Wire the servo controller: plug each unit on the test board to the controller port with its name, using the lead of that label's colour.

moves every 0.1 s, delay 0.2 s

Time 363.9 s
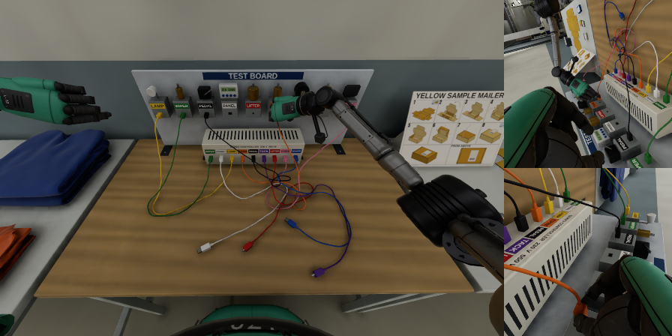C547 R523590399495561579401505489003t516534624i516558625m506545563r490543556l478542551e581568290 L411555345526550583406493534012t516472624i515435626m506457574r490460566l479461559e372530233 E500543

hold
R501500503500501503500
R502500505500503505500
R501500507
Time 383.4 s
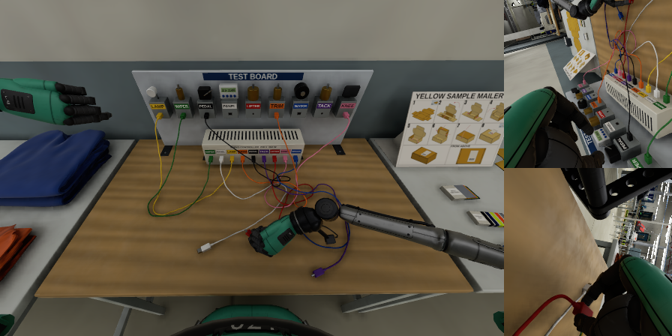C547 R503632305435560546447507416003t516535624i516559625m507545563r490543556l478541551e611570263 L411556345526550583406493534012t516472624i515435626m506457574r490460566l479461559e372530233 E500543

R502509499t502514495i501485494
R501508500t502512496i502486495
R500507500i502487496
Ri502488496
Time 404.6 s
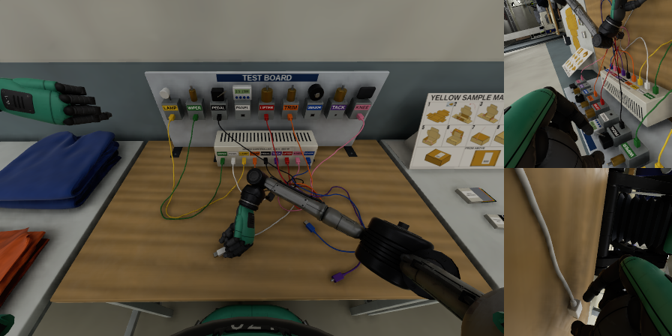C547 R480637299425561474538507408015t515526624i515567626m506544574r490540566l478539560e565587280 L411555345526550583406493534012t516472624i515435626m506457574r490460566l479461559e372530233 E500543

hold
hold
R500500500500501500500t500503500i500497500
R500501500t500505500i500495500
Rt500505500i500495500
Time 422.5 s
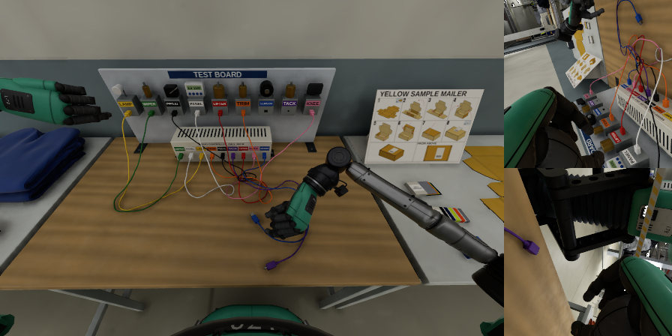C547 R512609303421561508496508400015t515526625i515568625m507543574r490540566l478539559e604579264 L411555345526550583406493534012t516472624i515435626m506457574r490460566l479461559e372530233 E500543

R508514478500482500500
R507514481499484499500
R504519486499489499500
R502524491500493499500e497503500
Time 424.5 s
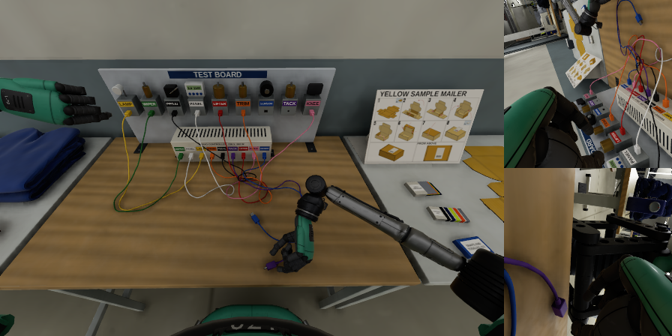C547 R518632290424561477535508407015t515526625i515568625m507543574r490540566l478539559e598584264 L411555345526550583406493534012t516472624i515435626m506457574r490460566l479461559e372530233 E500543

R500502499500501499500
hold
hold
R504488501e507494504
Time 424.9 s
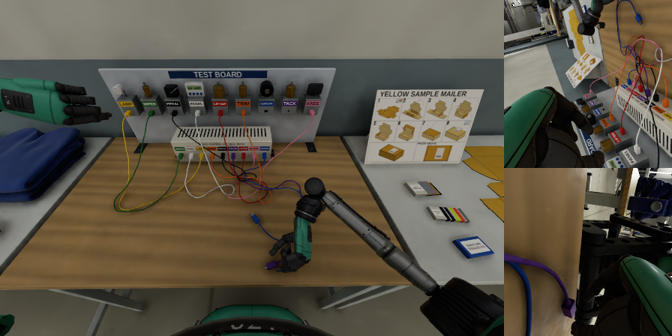C547 R518634290424560477534507406015t515526625i515568625m507543574r490540566l478539559e588595256 L411555345526550583406493534012t516472624i515435626m506457574r490460566l479461559e372530233 E500543

R507477502e514488507
R507475502e516486509
R505479502e514487509
R503488501e509492506
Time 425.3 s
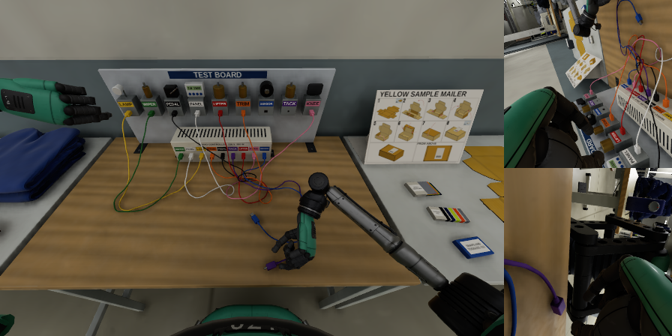C547 R520628291424561477534507406015t515526625i515568625m507543574r490540566l478539559e591593257 L411556345526550583406493534012t516472624i515435626m506457574r490460566l479461559e372530233 E500543

R502495501
hold
R500500500
hold
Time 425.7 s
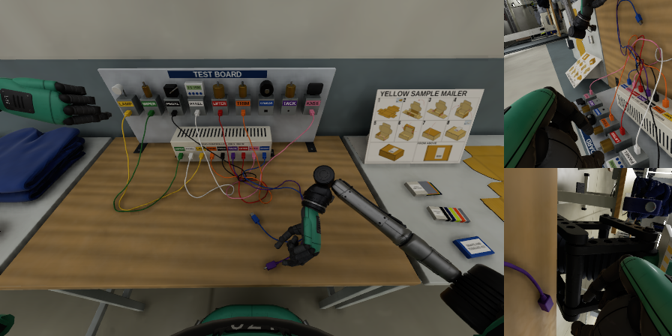C547 R521623291424561477534507406015t515526625i515568625m507543574r490540566l478539559e595589259 L411555345526550583406493534012t516472624i515435626m506457574r490460566l479461559e372530233 E500543

hold
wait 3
R498508499500502500500e503497499
R497515498499505500500e507496498
R497518498500507500500e506498495
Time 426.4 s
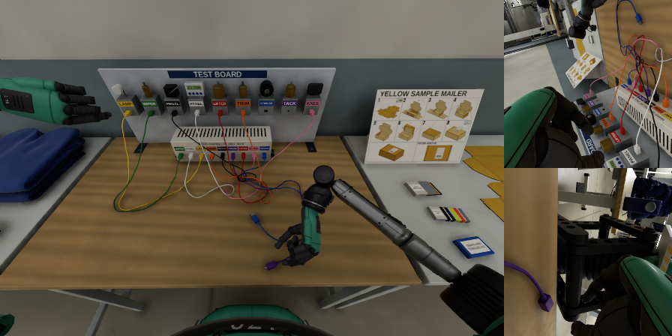C547 R521624291424560477534507406015t515526625i515568625m507543574r490540566l478539559e595589259 L411555345526550583406493534012t516472624i515435626m506457574r490460566l479461559e372530233 E500543

R497518498500506500500
R496517498500505500500
R496517497500504500500
R496516498
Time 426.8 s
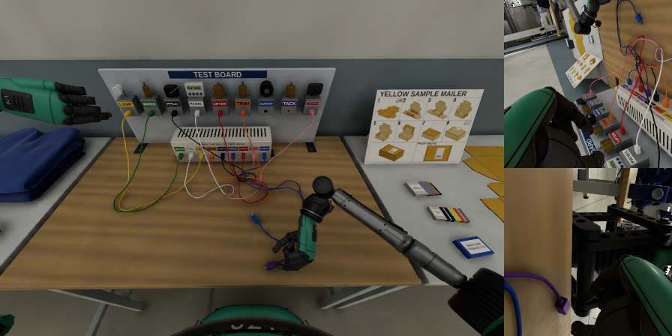C547 R519632291422560484525507404015t515526625i515568625m507543574r490540566l478539559e597589257 L410555345526550583406493534012t516472624i515435626m506457574r490460566l479461559e372530233 E500543

R496515499
R497509500
R499503500
hold
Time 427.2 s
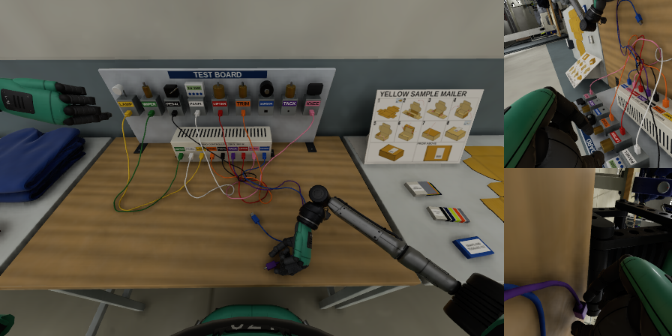C547 R517639290422560486523507403015t515526625i515568625m507543574r490540566l478539559e595591256 L411555345526550583406493534012t516472624i515435626m506457574r490460566l479461559e372530233 E500543

hold
Rt500504500i500497500
Rt500506500i500495500
R500499499t500506500i500495500
Rt500502500
Rt501509497i502491497m499500499r500500499l501500499
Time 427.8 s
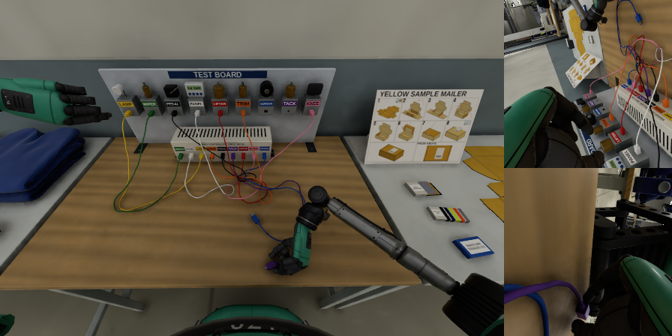C547 R517639290422560486523507403011t515529625i515565625m507543574r490540566l478539559e595591256 L411555345526550583406493534012t516472624i515435626m506457574r490460566l479461559e372530233 E500543

Rt500502500i500498500m499500500r500501500l501500500
Rt500508498i501492498m500500499r500500499
Rt502519493i503481493m500500497r500500497l500500498
Rt503529488i505472487
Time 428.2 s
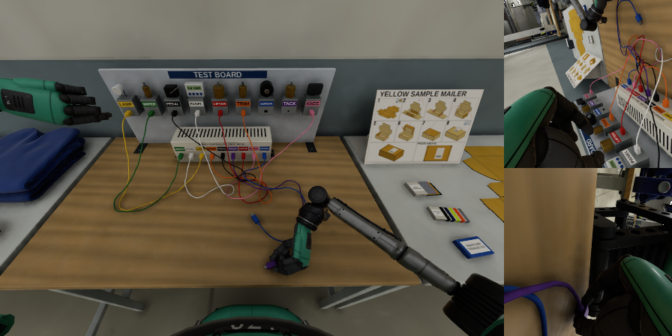C547 R517639290422560486523507403004t516533624i516561625m506543574r490540565l479539559e595591256 L411555345526550583406493534012t516472624i515435626m506457574r490460566l479461559e372530233 E500543

R500499500t502523491i504477490m500500497r500500497l500500497
R500494500500502499500t502519492i503480491m500500497r500500497
R501489500500504499500t502516494i500482493m500500497l501501498
R501484499500506500500t504512496i499485494m500500497r500500497l501501498
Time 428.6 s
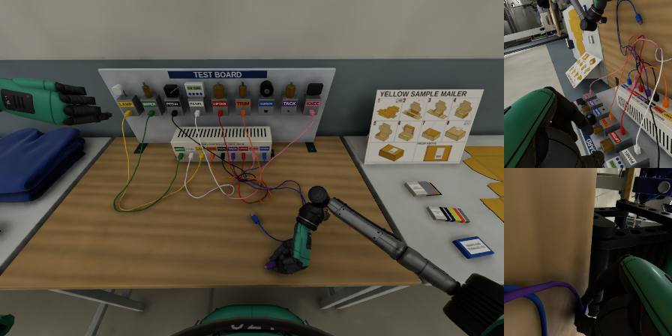C547 R517639290422560486523507403001t515536624i518560625m506544570r490540563l479539557e595591256 L411555345526550583406493534012t516472624i515435626m506457574r490460566l479461559e372530233 E500543

R500480499500507500500i502486495m500500497l500501498
R500480499500507500500t503512496i502487495m500500497r500501497l500500498
R500483499500506501500m500500497l500500498
R500490499m500501498l500501498
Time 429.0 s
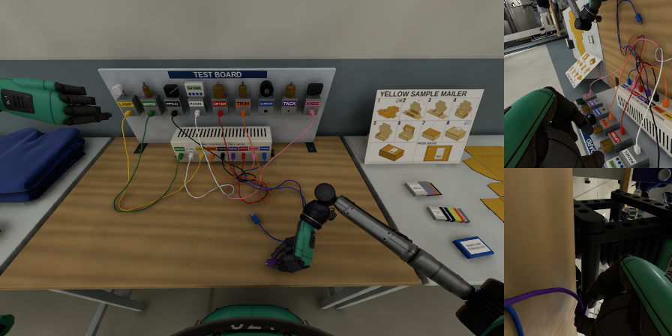C547 R517632290421561492515507401002t515534624i516560625m506544567r490540559l479541554e599589253 L411555345526550583406493534012t516472624i515435626m506457574r490460566l479461559e372530233 E500543

Rt502515495i503485494m500501498r499501499
Rt502518494i503482493
Rt502519493i503481492r500501499
R500498502500501500500t502524490i504476489r500502499
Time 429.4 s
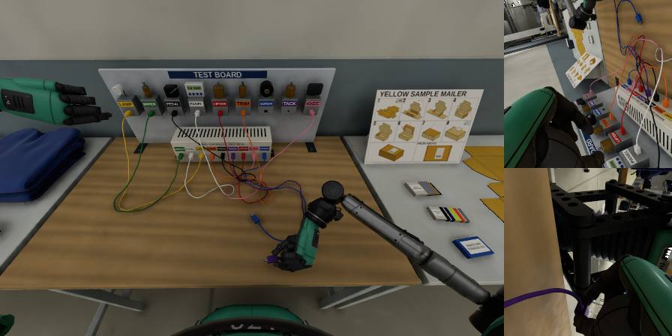C547 R517628290421561497509507401003t516534624i516560625m506545563r490541557l478541552e601588252 L411555345526550583406493534012t516472624i515435626m506457574r490460566l479461559e372530233 E500543

R502492509500505500500t504531486i506470485
R504484517500510500500t504532485i506469484
R505477524500515500500i505468483
R506473528500518501500
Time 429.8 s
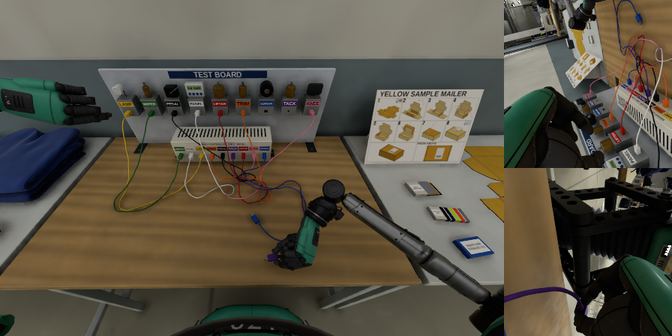C547 R517626291421561499506507400002t516535623i517560625m506545563r490543556l478542551e602588252 L411555345526550583406493534012t516472624i515435626m506457574r490460566l479461559e372530233 E500543

R507473531500518501500
R507474532500518501500
R506476534500519501500
R506478535500519501500
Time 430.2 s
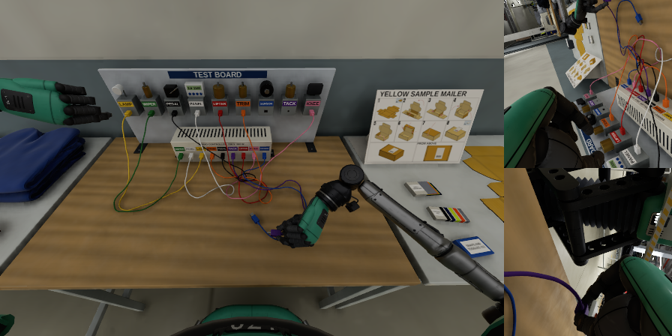C547 R520616304422560518482507402002t516535624i516560625m506545563r490543556l478542551e605585252 L411555345526550583406493534012t516472624i515435626m506457574r490460566l479461559e372530233 E500543

R507481536500519500500e503494507
R507482538500518500500
R507483538500518501500
R506483539500519501500
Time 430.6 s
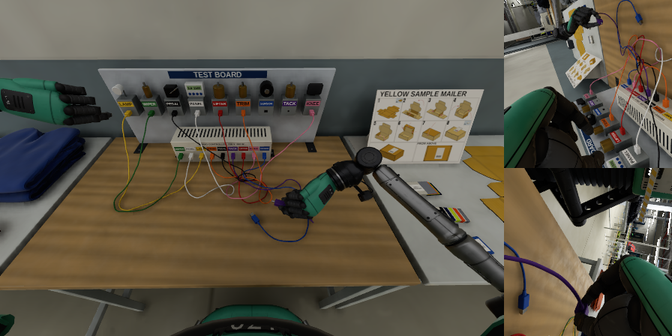C547 R523606320430560539455506411002t516535624i516560625m506545563r490543556l478542551e606583253 L411555345526550583406493534012t516472624i515435626m506457574r490460566l479461559e372530233 E500543

R506484539500519501500
R506483538500519501500
R506483538500519500500
R506483539500519500500
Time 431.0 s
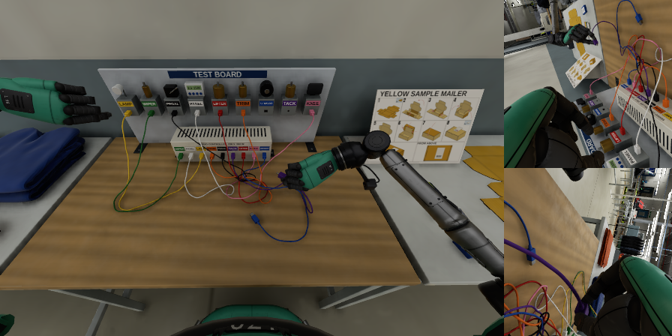C547 R526598338442559556433505426002t516535624i516560625m506545563r490543556l478542551e604582258 L411555345526550583406493534012t516472624i515435626m506457574r490460566l479461559e372530233 E500543

R506483539500519500500
R506483539500519500500
R506484540500519501500
R506484540500519501500
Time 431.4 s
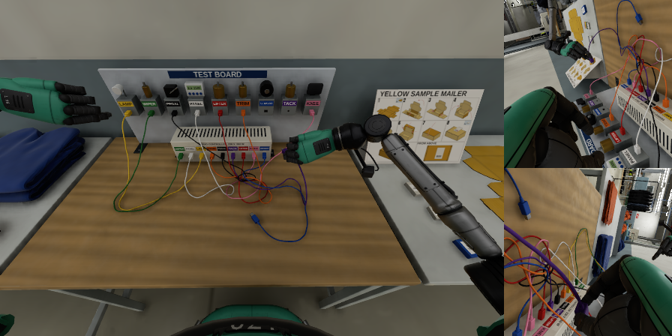C547 R529592353458559568417504445002t516535624i516560625m506545563r490543556l478542551e602580264 L411555345526550583406493534012t516472624i515435626m506457574r490460566l479461559e372530233 E500543

R506484539500519500500
R505483539500519500500
R505484540500518500500
R505487540500518500500
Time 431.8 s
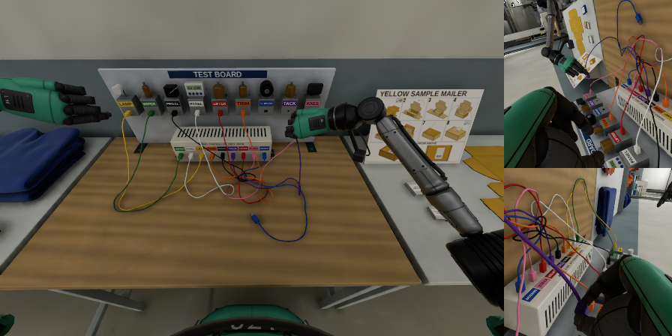C547 R533584373480560578404502474002t516535624i516560625m506545563r490543556l478542551e598578272 L411555345526550583406493534012t516472624i515435626m506457574r490460566l479461559e372530233 E500543

R504498538500514500500
R504509535500509500500
R503519530
R502523525
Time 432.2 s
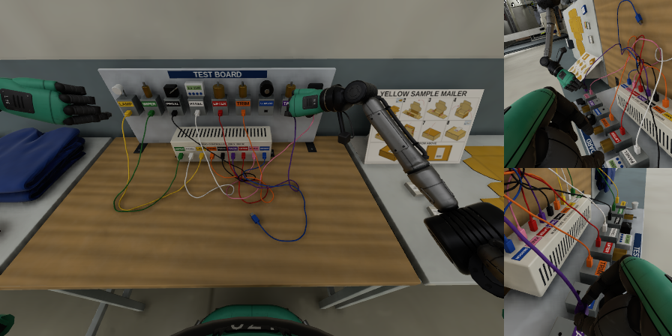C547 R536579390499560580400501498002t516535624i516560625m506545563r490543556l478542551e590574282 L411555345526550583406493534012t516472624i515435626m506457574r490460566l479461559e372530233 E500543

R501522520
R500516516
R500509508
R500502502
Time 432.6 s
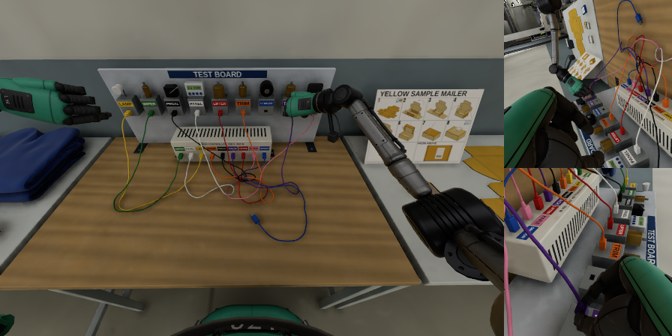C547 R537587402502560580400501502002t516535624i516560625m506545563r490543556l478542551e583572287 L411555345526550583406493534012t516472624i515435626m506457574r490460566l479461559e372530233 E500543

hold
hold
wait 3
R500500502
R500500505499499501500
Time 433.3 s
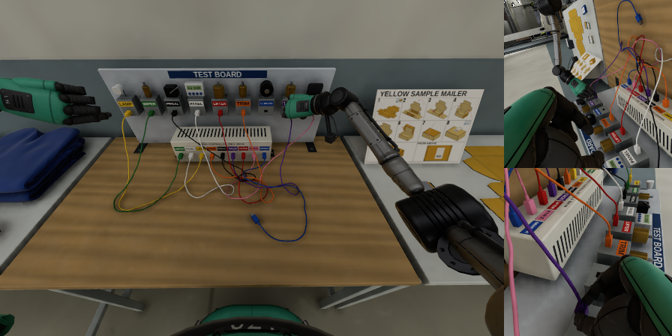C547 R537590404502560580400501502002t516535624i516560625m506545563r490543556l478542551e581572288 L411555345526550583406493534012t516472624i515435626m506457574r490460566l479461559e372530233 E500543

R500500507
R501500508
R501499507500499500500
R501499505500499499500
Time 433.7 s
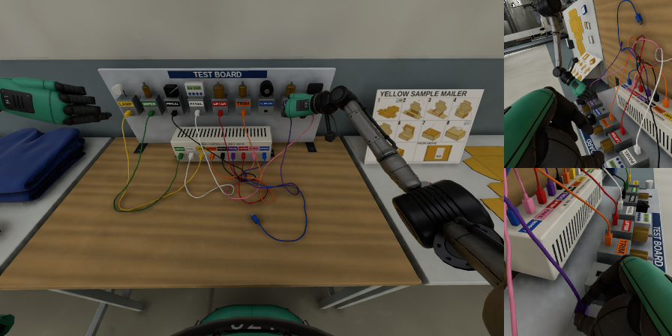C547 R537590406501561579400500501002t516535624i516560625m506545563r490543556l478542551e579570290 L411555345526550583406493534012t516472624i515435626m506457574r490460566l479461559e372530233 E500543

R501498504501499498500
R501498505
R501501505500500499500
R501504505500500499500
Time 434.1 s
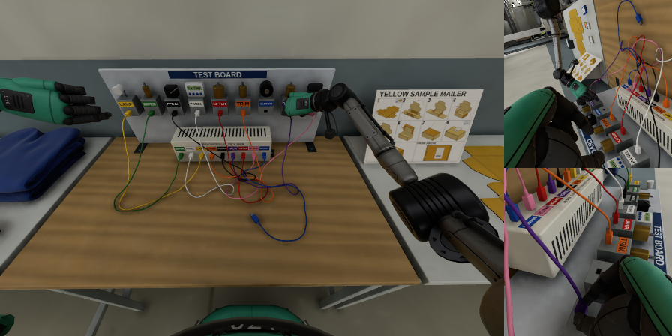C547 R537590408500561579400502499002t517535624i516560625m506545563r490543556l478542551e577568292 L411555345526550583406493534012t516472624i515435626m506457574r490460566l479461559e372530233 E500543

R502502505
R502499505501500499500
hold
R501502505500500499500
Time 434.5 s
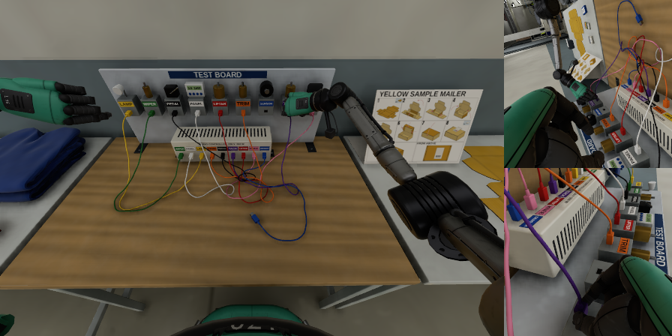C547 R537590408500561579400503498002t518536624i516560625m506545563r490543556l478542551e577568293 L411555345526549583406493534012t516472624i515435626m506457574r490460566l479461559e372530233 E500543

Rt501531485i507467483
hold
hold
R502504506500500496500
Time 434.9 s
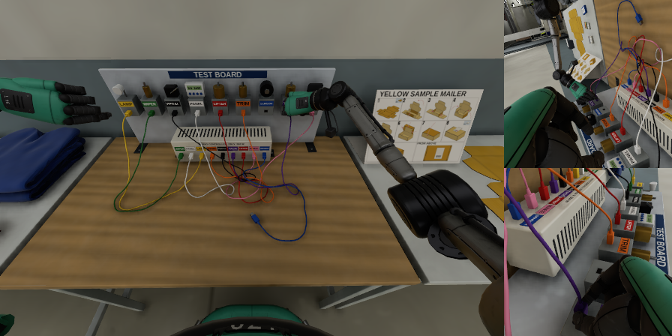C547 R537589409501561579400504498002t518536624i516560625m506545563r490543556l478542551e577567293 L411555345526550583406493534012t516472624i515435626m506457574r490460566l479461559e372530233 E500543

R502505508501499492500
R502501509501499492500
R503497510t499531485
R503500510500500498500
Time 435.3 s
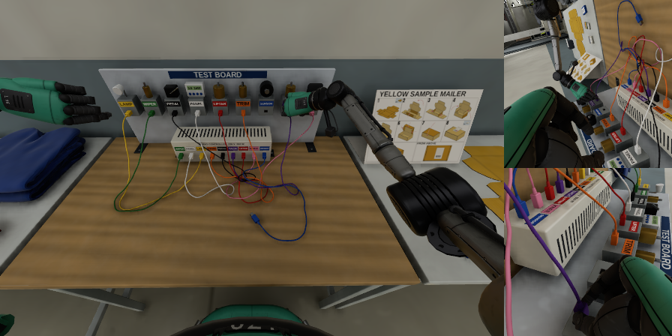C547 R537590409503561579400509497002t518536623i516560625m506545563r490543556l478542551e576566294 L411555345526549583406493534012t516472624i515435626m506457574r490460566l479461559e372530234 E500543

R503506510t502532484i507468483
R503504509
R503500508
hold
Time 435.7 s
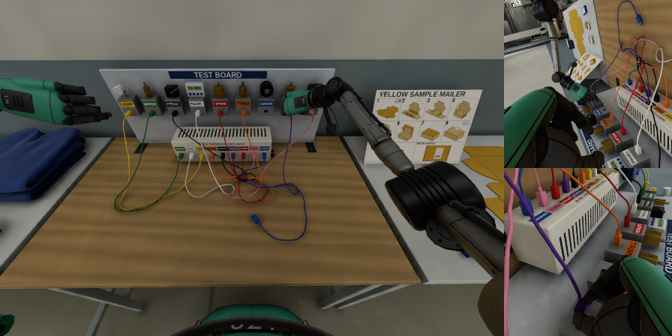C547 R537590410505561579401513496002t518536623i516560625m506545563r490543556l478542551e575564296 L411555345526549583406493534012t516472624i515435626m506457574r490460566l479461559e372530234 E500543

R504502506
hold
Rt500531485
hold
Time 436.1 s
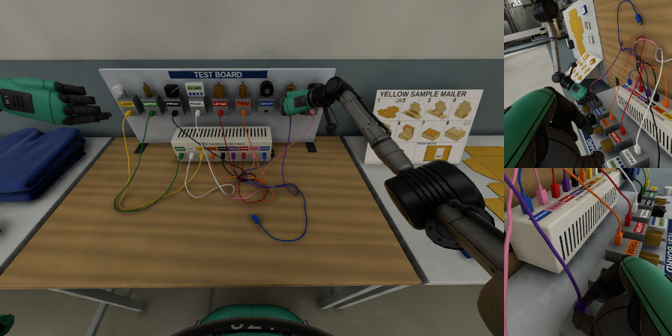C547 R537590410505561579401513495001t519536623i516560625m506545563r490543556l478542551e575564295 L411555345526549583406493534012t516472624i515435626m506457574r490460566l479461559e373530233 E500543

hold
R502501503t500516494i503482494
R500500501500500500500t501500500i500499500
R500500501t500499500i500501500
Rt500499500i500501500
Rt500499500i500501500
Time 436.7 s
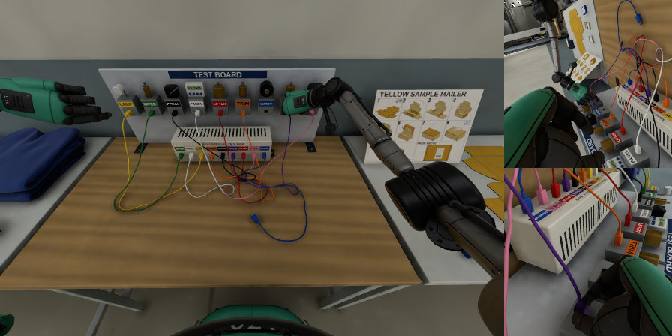C547 R537589410504561579401513495003t519535624i515561625m506545563r490543556l478542551e575564295 L411555345526550583406493534012t516472624i515435626m506457574r490460566l479461559e372530233 E500543

R500499499t500498500i500502500
R500493494t500498499i500502499
R501487487
R501484481t499499500i500499500m500500501
